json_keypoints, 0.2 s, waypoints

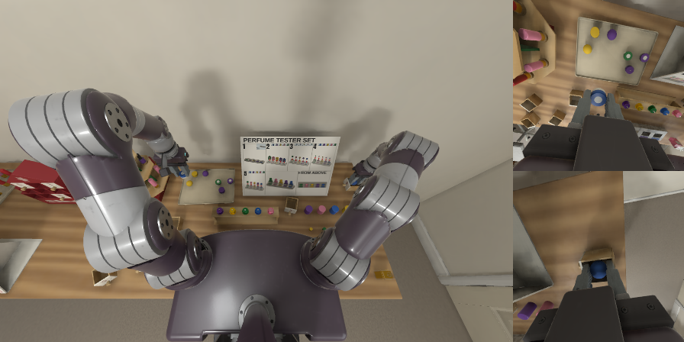R 431 -488 48, -1 7 -100, 2 -100 -7, 30. L 371 288 225, -1 0 -100, 1 -100 0, 28. Base. Head 0 57. Camera 12 -1 787, 54 0 -84, 0 -100 0
{"right": {"points": [431.7, -496.8, 167.4, 430.4, -463.2, 49.6, 431.4, -512.6, 45.9]}, "left": {"points": [372.4, 288.9, 344.8, 371.7, 264.1, 224.9, 371.1, 312.6, 224.7]}, "base": [0.0, 0.0, 0.000], "head": [-0.001, 0.994]}

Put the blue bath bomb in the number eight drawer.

{"right": {"points": [431.5, -496.6, 166.9, 430.4, -477.8, 48.0, 430.8, -497.8, 46.5]}, "left": {"points": [371.4, 287.9, 344.9, 371.7, 278.0, 224.9, 371.3, 298.3, 224.9]}, "base": [-0.4, 0.4, 0.000], "head": [0.006, 0.994]}
